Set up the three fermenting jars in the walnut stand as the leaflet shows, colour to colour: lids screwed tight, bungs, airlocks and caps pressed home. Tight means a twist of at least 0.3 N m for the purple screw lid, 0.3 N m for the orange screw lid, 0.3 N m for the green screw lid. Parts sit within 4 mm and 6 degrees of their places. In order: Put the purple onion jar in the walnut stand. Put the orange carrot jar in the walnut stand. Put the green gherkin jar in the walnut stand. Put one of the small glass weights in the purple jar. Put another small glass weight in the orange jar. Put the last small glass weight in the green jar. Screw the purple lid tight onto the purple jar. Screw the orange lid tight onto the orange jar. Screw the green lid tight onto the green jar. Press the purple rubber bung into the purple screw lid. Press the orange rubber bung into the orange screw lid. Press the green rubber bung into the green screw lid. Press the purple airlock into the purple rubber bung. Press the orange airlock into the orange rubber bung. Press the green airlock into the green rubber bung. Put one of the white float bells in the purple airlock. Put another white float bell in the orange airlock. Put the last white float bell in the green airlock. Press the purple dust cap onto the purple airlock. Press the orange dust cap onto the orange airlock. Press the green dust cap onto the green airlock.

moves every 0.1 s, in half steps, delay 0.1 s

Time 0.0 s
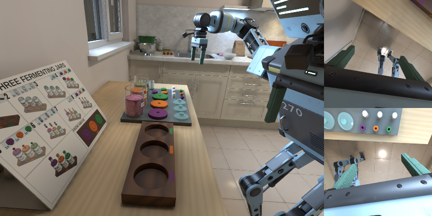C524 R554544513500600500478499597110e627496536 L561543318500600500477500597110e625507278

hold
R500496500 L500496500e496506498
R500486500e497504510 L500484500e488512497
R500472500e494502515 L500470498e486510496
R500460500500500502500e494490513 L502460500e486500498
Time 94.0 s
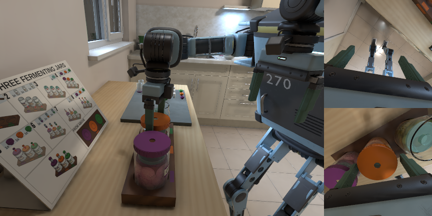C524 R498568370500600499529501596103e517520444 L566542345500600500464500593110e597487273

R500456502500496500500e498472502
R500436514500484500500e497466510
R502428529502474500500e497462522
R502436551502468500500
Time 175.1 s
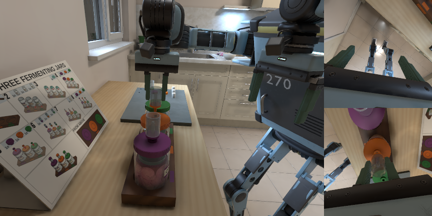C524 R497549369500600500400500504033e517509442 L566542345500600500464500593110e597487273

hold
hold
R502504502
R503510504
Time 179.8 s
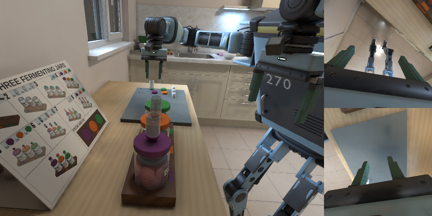C524 R493556458500600499400500504046e545512517 L566542345500600500464500593110e597487273

R495526604
R493526604
R493526602
R493528602
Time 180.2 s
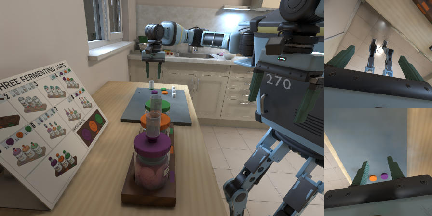C524 R492562481500600499400500504046e557512525 L566542345500600500464500593110e597487273

R495528602
R495526604
R495526604
R493528602
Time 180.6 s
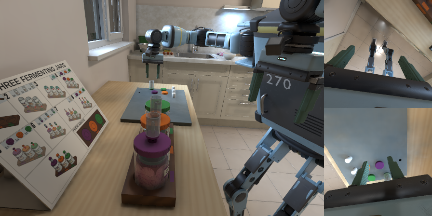C524 R491568505500600499400500504046e564511529 L566542345500600500464500593110e597487273

R493526600
R493524600
R495520586
R496514566
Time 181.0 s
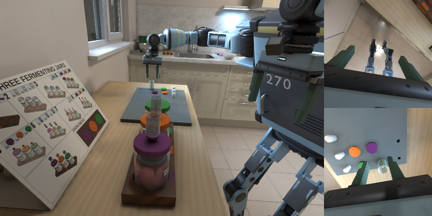C524 R490573527500600499400500504046e566511530 L566542345500600500464500593110e597487273

R497508540
R498504516
hold
hold
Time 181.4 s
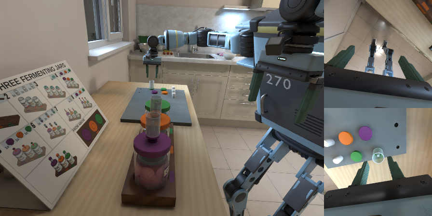C524 R489575534500600499400500504046e566511530 L566542345500600500464500593110e597487273

R498518500
R498538502
R498550500
R498552500
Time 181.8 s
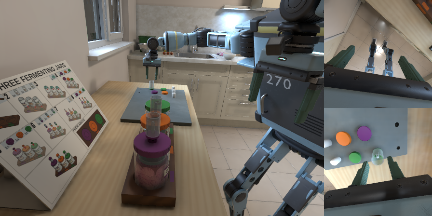C524 R489580534500600500400500504046e564512529 L566542345500600500464500593110e597487273

R500544500
R500532498
R500518498
R500506500
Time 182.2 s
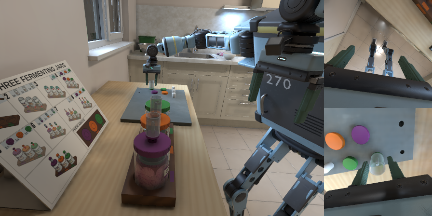C524 R489589534500600500400500504046e563513529 L566542345500600500464500593110e597487273

hold
R500498500500500500460
R500500500500500500460
R500500500500500500460
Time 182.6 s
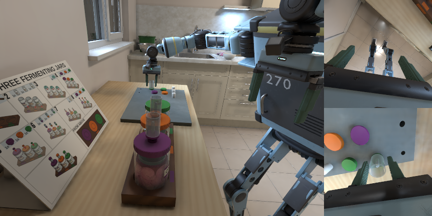C524 R489589534500600500400500504035e563513529 L566542345500600500464500593110e597487273

R500500500500500500490
R500500500500500500490
R500500500500500500490
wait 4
R500480500
R500458498
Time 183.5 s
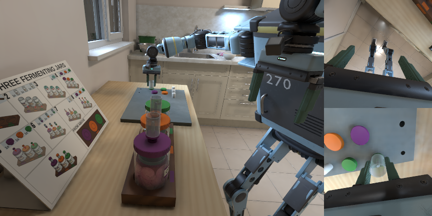C524 R489588534500600500400500504033e563513529 L566542345500600500464500593110e597487273

R502446482
R503446460
R504448434
R507450416
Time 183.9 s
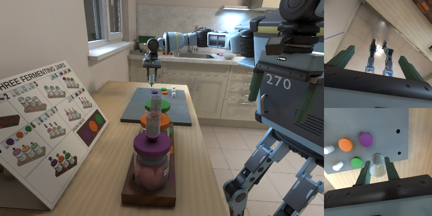C524 R490576525499600500400499504033e566511530 L566542345500600500464500593110e597487273

R508456406
R509460400
R509464398
R507466398
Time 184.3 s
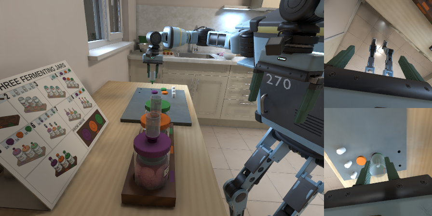C524 R491567504499600500400499504033e564511529 L566542345500600500464500593110e597487273

R507470398
R509472398
R509472396e455502476
R507474396e449498469
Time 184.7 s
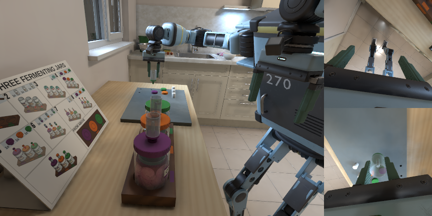C524 R493560481500600500400500504033e556512525 L566542345500600500464500593110e597487273

R507474396e448498465
R509478396e445500459
R509476396e440498450
R507478396
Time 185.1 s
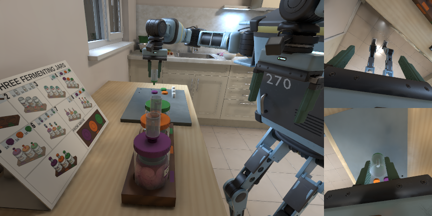C524 R494555458500600500400500504033e544512516 L566542345500600500464500593110e597487273

R507480396
R507480394500500500500
R509482394
R507484394e449490425
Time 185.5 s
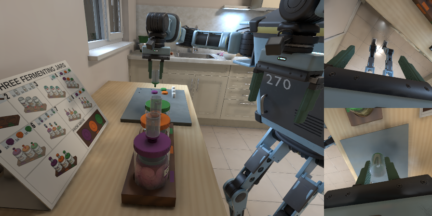C524 R496551434500600500400500504033e531512501 L566542345500600500464500593110e597487273

R507486394
R507488396
R509492398
R508494402
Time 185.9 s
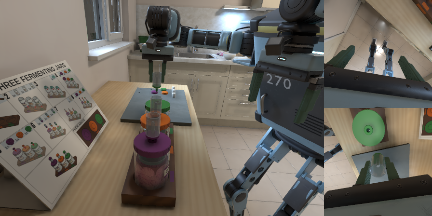C524 R498548411501600500400500504033e521510482 L566542345500600500464500593110e597487273

R506500422
R503506446
R502504472e495496479
R501502492
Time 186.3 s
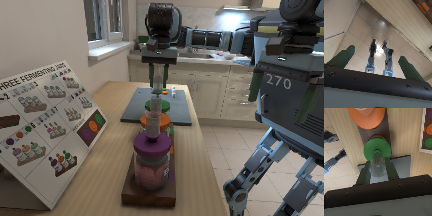C524 R499549398500600500400500504033e518510471 L566542345500600500464500593110e597487273

hold
hold
R502506502
R501510504
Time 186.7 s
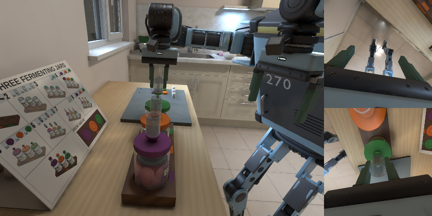C524 R499549398500600500400500504033e518510471 L566542345500600500464500593110e597487273

R501514504
R502516502
R500518500
R500518498
